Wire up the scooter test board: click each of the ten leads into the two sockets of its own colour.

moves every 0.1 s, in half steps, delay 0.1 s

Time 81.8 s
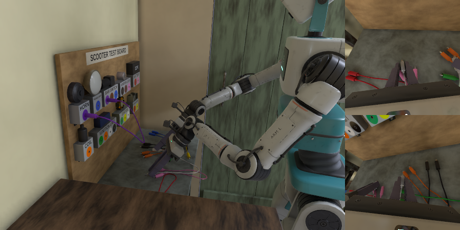C519 R487636516432568473511547588012e597569568 L484645476438579495492500600021e563597415

hold
L500502500500500500479
Le493496495
hold
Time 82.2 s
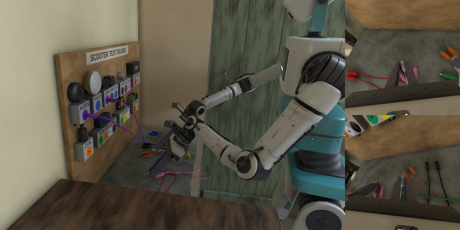C519 R487636516432568473511547588012e597569568 L484645476438578495492500600021e563597414

L500500500
hold
hold
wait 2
Le491496495
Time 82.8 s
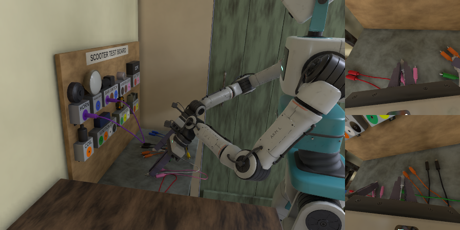C519 R487637516432568473511547588012e597569568 L484645476438579495492500600012e562596414

Le475488486
Le463480480
Le462478481
L500502500e468478485
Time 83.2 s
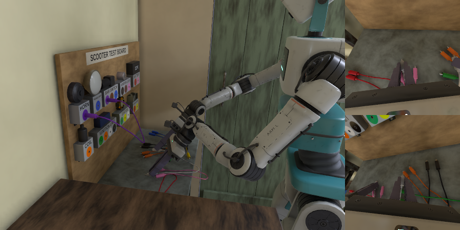C519 R487637516432568473511547588012e597569568 L484645476438578495492500600012e556593411

Le482486491
hold
hold
hold
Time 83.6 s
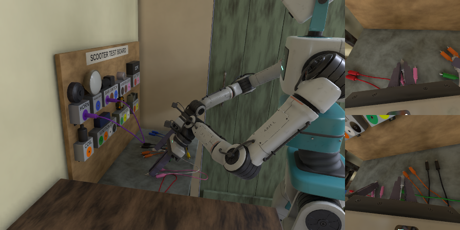C519 R487637516432568473511547588012e597569568 L484645476438578495492500600012e553591410

hold
hold
hold
hold
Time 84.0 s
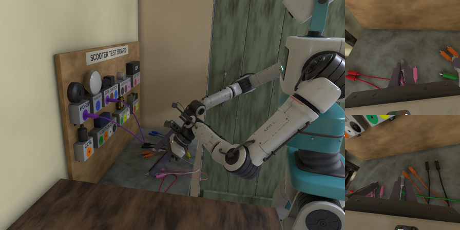C519 R487637516432568473511547588012e597569568 L484645476438578495492500600012e553591410

Re510520493
Re519538484
R500502500e521544479
Re520542477
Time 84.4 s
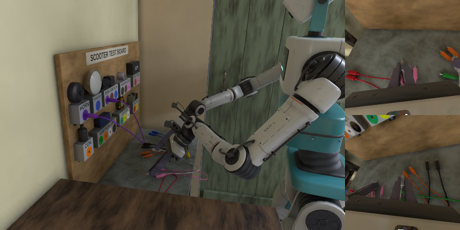C519 R487636516432568472511547588012e600575565 L484645476438578495492500600012e553591410

Re520540472
R500500500e519540471
Re517540467
Re517538463
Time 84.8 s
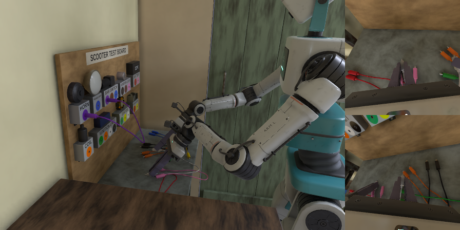C519 R487637516432568473511547588012e604584559 L484645476438578495492500600012e553591410

Re514532464
hold
hold
hold
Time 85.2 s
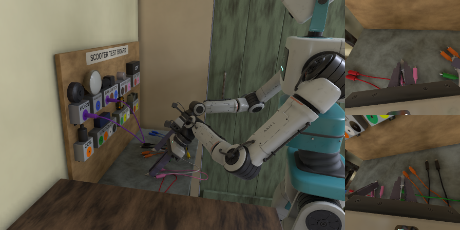C519 R487637516432568473511547588012e606588554 L484645476438578495492500600012e553591410

R499482498504502500500 L502484499501500497500
R496460500508502498500 L507464496501502497500
R491438504514502497500 L521444494500504500500
R485422510523502497500 L540436491499504503500
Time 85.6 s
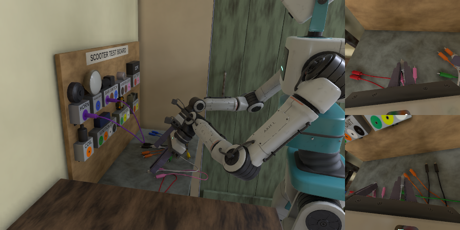C519 R486629516432570478513541590012e603586555 L487638476439579497494499600012e553591407

R477412516530502497500 L556436486499506503500
R469408522533502495500 L562436481498508505500
R460410527535502494500 L543422479499508507500e495494471
R450418529533504495500 L517406480501508511500e480482477
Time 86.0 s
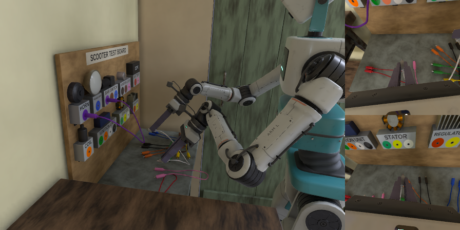C519 R479609521434575497515517597012e590576554 L498622472435576500499499600012e554591401

R439438526528504497500 L500400482501510515500e475478481
R437460522523502497500 L488400484500510518500e472478485
R445480516 L460414491501508515500e468472489
R460494509504500500500 L431434501501508511500
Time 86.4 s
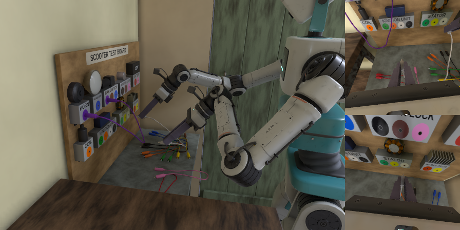C519 R467599525436576510517501599012e577564547 L495601469427568506507499600012e547586397

R478502504 L413466509499510503500
L405494516499510498500
R500500500 L400506518498508496500
L402510517499508494500
